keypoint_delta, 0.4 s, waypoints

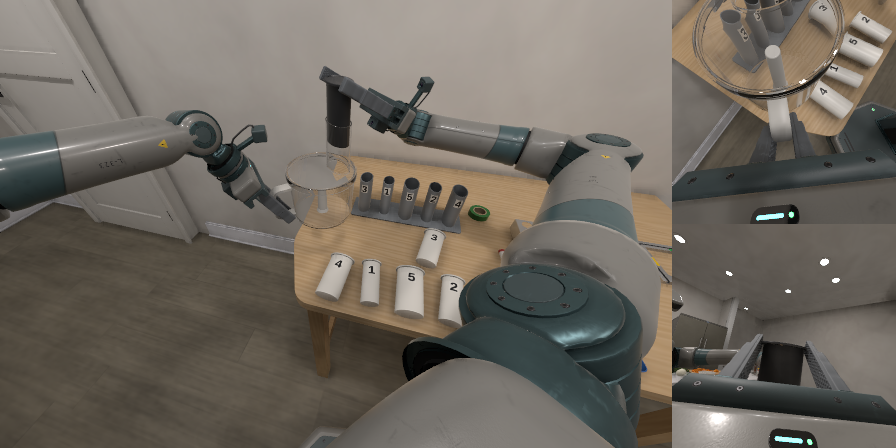R 1 123 520, -77 -50 -39, -44 -2 90, 75. L -119 397 461, 45 87 23, 44 1 -90, 22. Camera 552, 0 68 73, 100 0 0

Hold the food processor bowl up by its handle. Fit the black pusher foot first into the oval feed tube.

R500563500496501508505501490 L499499499493499522512499483
